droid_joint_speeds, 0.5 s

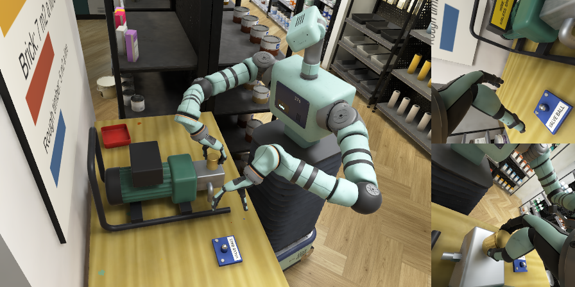R joints 85 24 -52 68 145 -115 -35, 482 27 175, 0 0 -100, -70 71 0, 36, tips 17 15 105, 21 63 105, 5 64 105. L joints 60 68 -42 117 72 -88 53, 555 249 183, 23 31 -92, -89 44 -8, 81, tips 13 10 103, 20 -89 104, 6 -90 105. Torso joints 222. Base. Camera 981 739 963, -45 -63 -63, -85 53 7

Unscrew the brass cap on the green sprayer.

[0.00, 0.00, 0.00, 0.00, 0.02, -0.01, 0.00, 0.48, 0.011, -0.045, 0.009, 0.003, 0.019, 0.003, 0.000, 0.016, 0.003, 0.00, 0.00, 0.00, 0.01, 0.00, -0.01, 0.01, 0.00, 0.000, 0.000, 0.000, 0.000, 0.000, 0.000, 0.000, 0.000, 0.000, 0.000, 0.000, 0.000, 0.000]
